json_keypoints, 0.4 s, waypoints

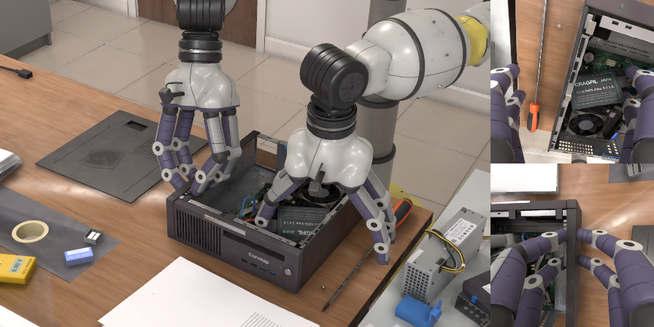R 998 122 81, 30 22 -93, 11 -98 -19, 10, tips 29 -18 233, 29 18 233, -29 20 233, -29 -7 233. L 935 382 48, -7 0 -100, 31 -95 -2, 202, tips 29 116 234, 29 -115 234, -29 -116 235, -29 116 235. Camera 1924 924 930, -67 -50 -55, -61 79 2
{"right": {"points": [962.4, 96.5, 192.9, 996.4, 137.3, 84.3, 999.7, 107.6, 78.4], "thumb": [29.2, -17.6, 233.2], "index": [29.5, 18.4, 232.6], "middle": [-29.5, 20.5, 232.8], "ring": [-29.5, -6.8, 232.8]}, "left": {"points": [943.2, 382.0, 167.5, 968.8, 276.5, 45.4, 900.3, 487.3, 50.2], "thumb": [29.4, 116.2, 233.9], "index": [29.5, -115.2, 234.5], "middle": [-29.5, -115.6, 234.9], "ring": [-29.5, 115.7, 234.8]}}

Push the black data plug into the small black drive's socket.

{"right": {"points": [962.5, 95.2, 195.0, 997.7, 132.8, 86.2, 999.7, 113.4, 81.9], "thumb": [29.3, 17.2, 213.5], "index": [30.5, -19.7, 214.5], "middle": [-28.5, -15.0, 215.6], "ring": [-28.5, 17.3, 221.5]}, "left": {"points": [943.0, 384.8, 167.4, 968.1, 278.6, 45.9, 899.1, 489.0, 49.6], "thumb": [29.4, 113.3, 235.9], "index": [29.5, -115.1, 234.5], "middle": [-29.5, -115.7, 235.2], "ring": [-29.5, 115.5, 234.9]}}
